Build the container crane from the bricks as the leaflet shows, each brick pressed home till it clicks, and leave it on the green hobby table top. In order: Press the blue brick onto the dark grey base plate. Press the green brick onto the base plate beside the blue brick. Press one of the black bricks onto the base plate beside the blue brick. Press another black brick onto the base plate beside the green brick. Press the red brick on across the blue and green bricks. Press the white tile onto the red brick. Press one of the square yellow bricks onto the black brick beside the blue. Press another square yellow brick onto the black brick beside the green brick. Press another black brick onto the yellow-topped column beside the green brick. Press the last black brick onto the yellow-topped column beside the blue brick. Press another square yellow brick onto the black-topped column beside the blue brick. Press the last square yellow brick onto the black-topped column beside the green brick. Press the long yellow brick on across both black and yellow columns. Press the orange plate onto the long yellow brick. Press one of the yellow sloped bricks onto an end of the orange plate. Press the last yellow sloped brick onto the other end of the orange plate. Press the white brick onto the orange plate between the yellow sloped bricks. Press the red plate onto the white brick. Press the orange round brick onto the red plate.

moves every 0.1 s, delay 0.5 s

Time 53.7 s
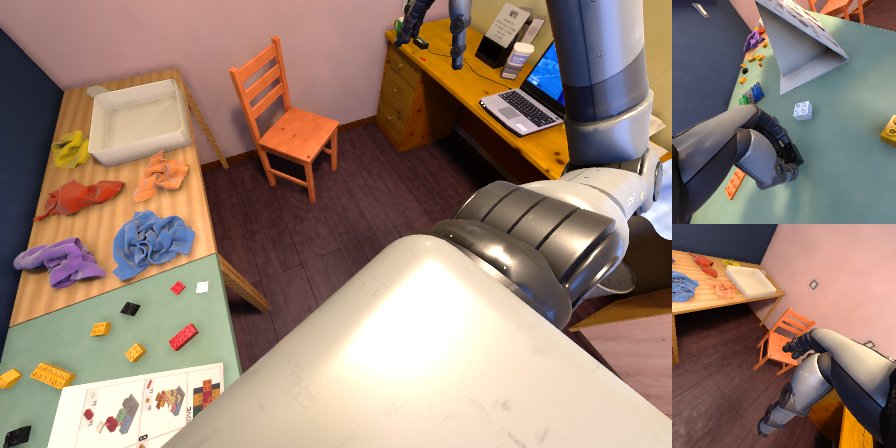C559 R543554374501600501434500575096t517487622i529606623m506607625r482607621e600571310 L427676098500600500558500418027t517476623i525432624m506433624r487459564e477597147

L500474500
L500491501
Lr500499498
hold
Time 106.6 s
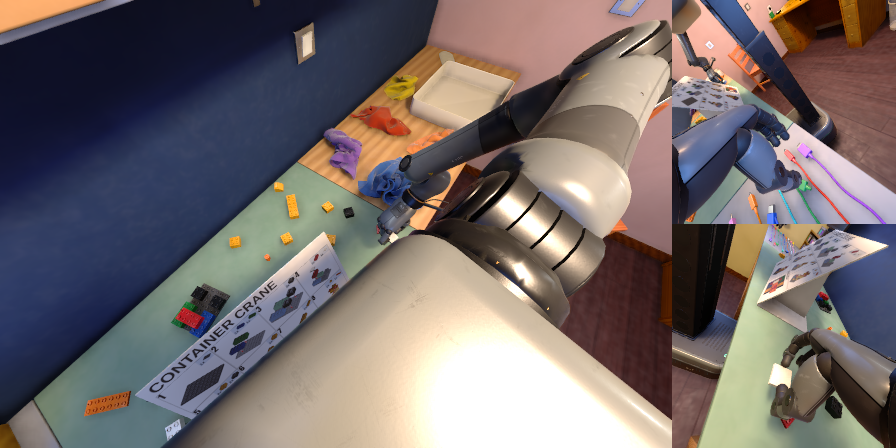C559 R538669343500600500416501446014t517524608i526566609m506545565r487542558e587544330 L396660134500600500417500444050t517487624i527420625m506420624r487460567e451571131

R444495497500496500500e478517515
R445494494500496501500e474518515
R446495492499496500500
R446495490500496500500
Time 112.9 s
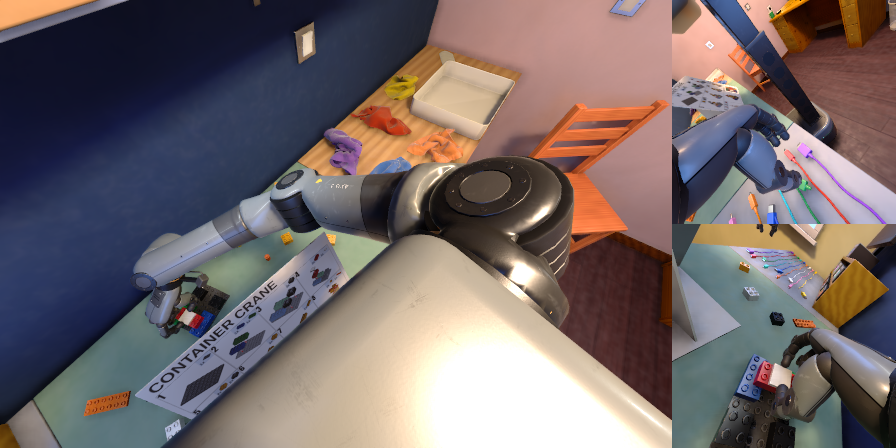C559 R399674283506600500447503415015t517524608i526566609m506545565r486543557e486588315 L396660134500600500417500444050t517487624i527420625m506420624r487460567e451571131

R500489500t500497503i500504503m500500505r500499504
R500496500
hold
hold
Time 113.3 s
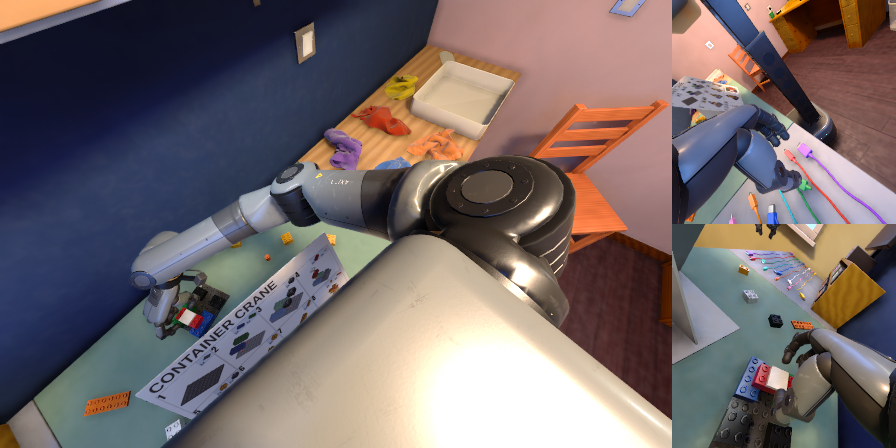C559 R399670283506600500447503415030t517514610i527577611m506544570r487541562e487586318 L396660134500600500417500444050t517487624i527420625m506420624r487460567e451571131

hold
Rt500498502i500503503m500500504
Rt500492507i501511509m500502520
Rt500483510i502519510m500523541
Rt500480506i502519505m500555543
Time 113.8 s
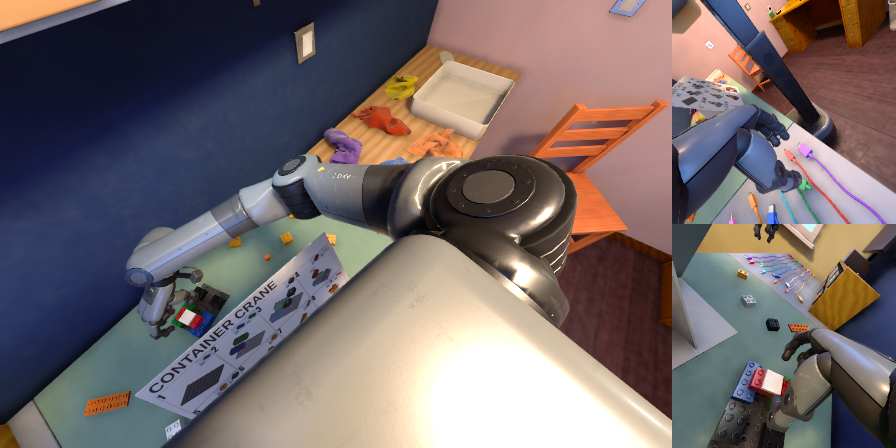C559 R399667283506600500447503415035t517511613i527581614m506544574r487540566e487585319 L396660134500600500417500444050t517487624i527420625m506420624r487460567e451571131

Rt501486502i501509501m500553527
Ri500504499m500539507
Rt500497500m500517500
Rm500508499
R500498500t500502500i499493501m500497499
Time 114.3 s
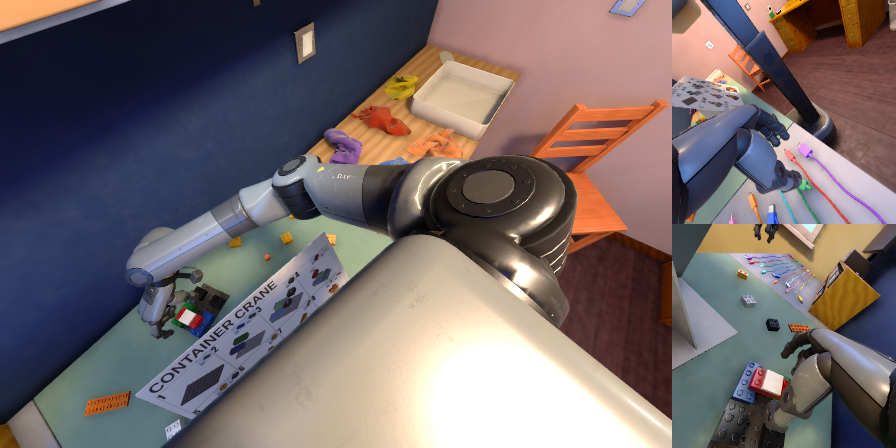C559 R399667283506600500447503415062t516498622i528599624m506555609r487540566e487585319 L396660134500600500417500444050t517487624i527420625m506420624r487460567e451571131

R500490500500502500500t500507502i499487502m500490500
R502481503500503500500t500512502i499485501m500488500
R510477512500505501500t500516501i499488500m500488500
R520478521500506501500i499490500m500488500
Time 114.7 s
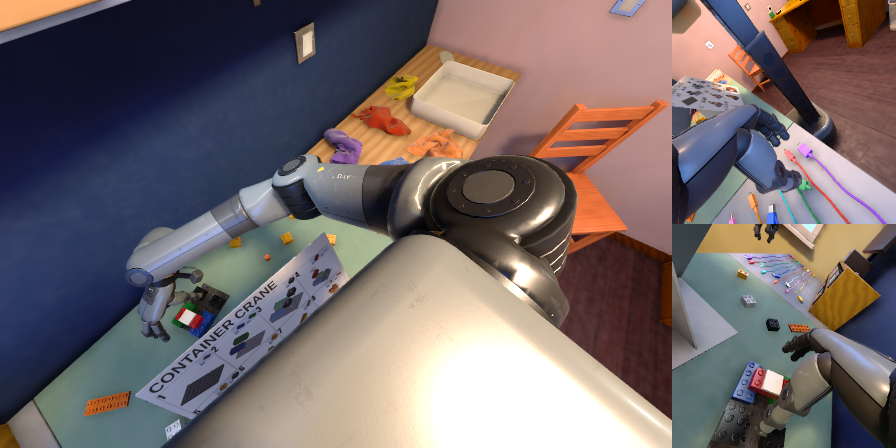C559 R399667283506600500447503415096t517488622i529606623m506605625r487540566e487585319 L396660134500600500417500444050t517487624i527420625m506420624r487460567e451571131

R530485531500507501500t500509499i500496500m500489500e535487536
R536493538500507501500i500496500m500495500e541489533
R539498541500507500500t500501500i500500499m500499500e544492528
R539501540500507500500t500507500i500496500m500497500r500500499e544492523
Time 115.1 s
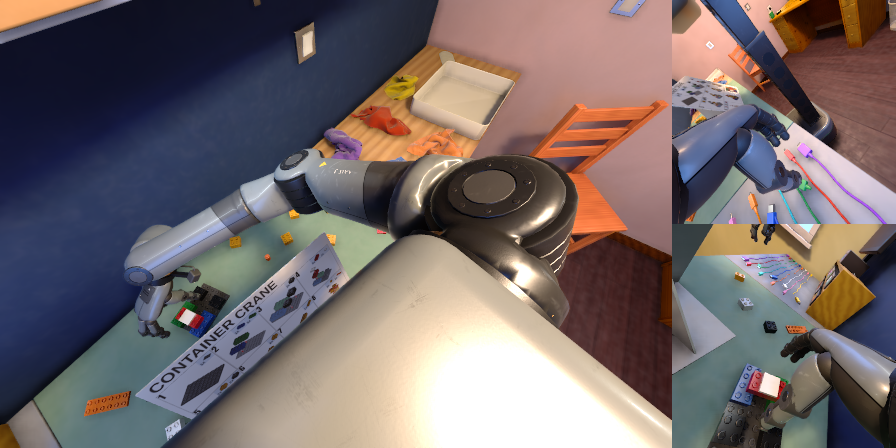C559 R400662284505600500445503417079t517497624i528591625m506595625r487540566e491582326 L396660134500600500417500444050t517487624i527420625m506420624r487460567e451571131

R538502540500507500500t500502500i500499500m500498500r500500501
R538502541500507500500t500506500i500496500m500497500r500501500
R538501541501507501500t500499500i500501500m500501500r500500501
R538501541501507501500i500501500m500501500
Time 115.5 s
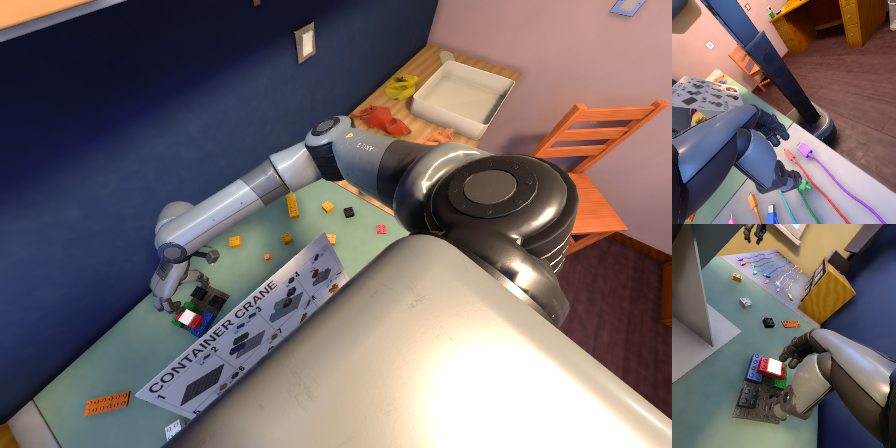C559 R413656298503600500436502423058t517509623i527584625m506584625r487540566e508577340 L396660134500600500417500444050t517487624i527420625m506420624r487460567e451571130

R538502541501507500500m500501500e538487506
R537502540500507500500e534486504
R537503540500507500500
R536507539501507500500
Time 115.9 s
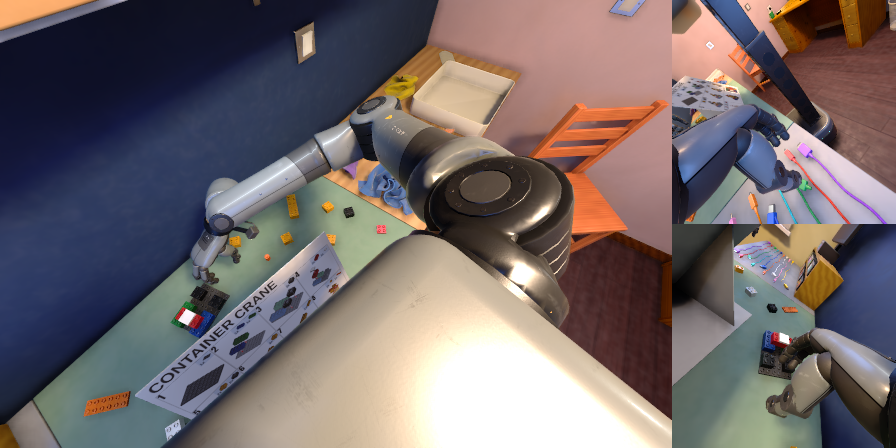C559 R429656316502600500428502431051t517513623i527581625m506582625r487540566e528573346 L396660134500600500417500444050t517487624i527420625m506420624r487460567e451571131

R531513534501507500500
R525520526501506500500
R514524514501505500500
R504524504500505500500
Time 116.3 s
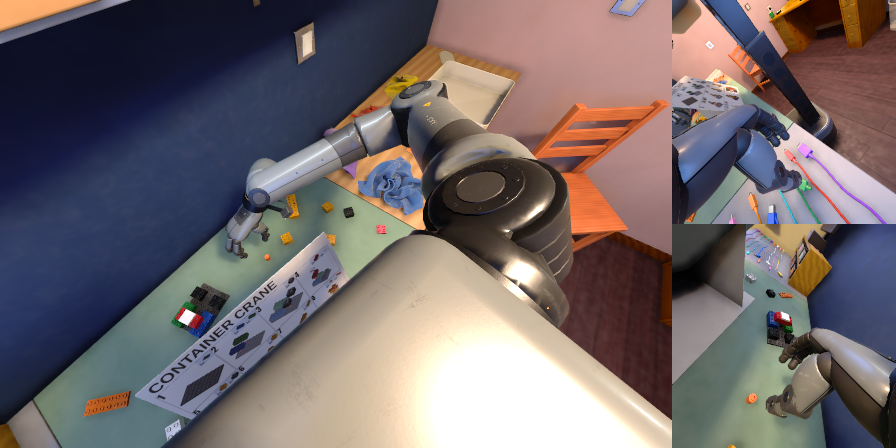C559 R446657333501600501421501439054t517512623i527582625m506583625r487540567e544568348 L396660134500600500417500444050t517487624i527420625m506420624r487460567e451571131

R500520500
R500515500501501500500
R500509499e496502500
R500505500
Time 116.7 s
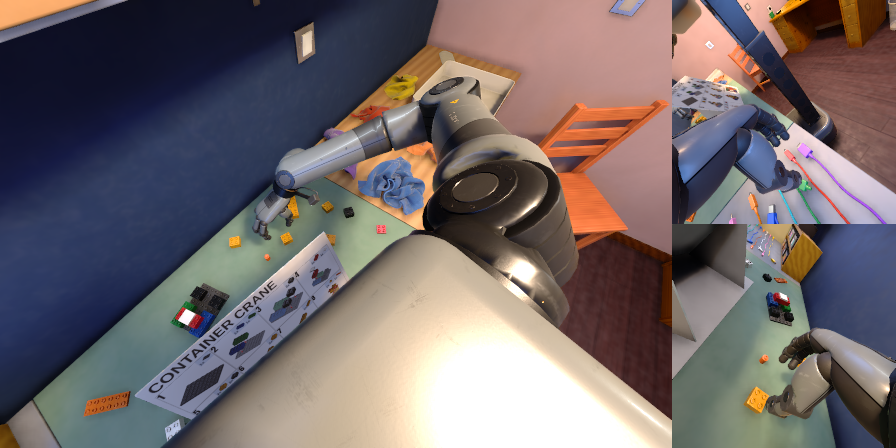C559 R458663346500600502416501446054t517511623i527582625m506583625r487540567e551570346 L396660134500600500417500444050t517487624i527420625m506420624r487460567e451571130

hold
hold
hold
hold
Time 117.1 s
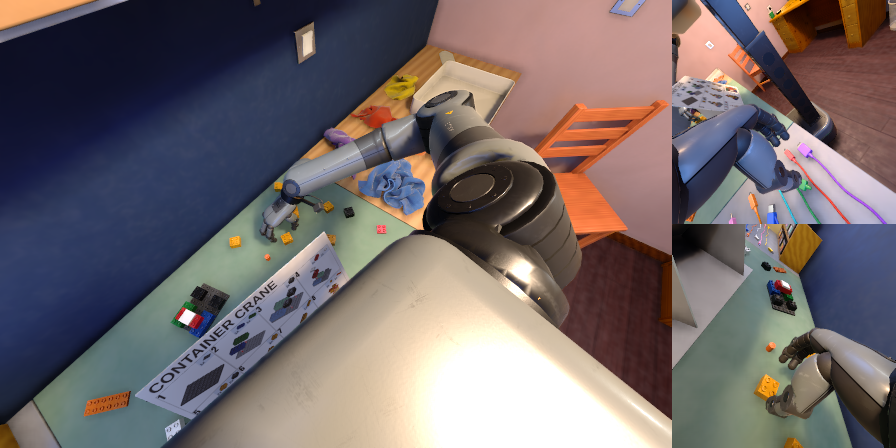C559 R459671346500600502414501449054t517511623i527582625m506583625r487540567e550573346 L396660134500600500417500444050t517487624i527420625m506420624r487460567e451571131

hold
R501508500t500505500i500495500m500495500
R501516501500499501500
R501517500t500505500i500495500m500495500
R500513500t500504500i500495500m500495500
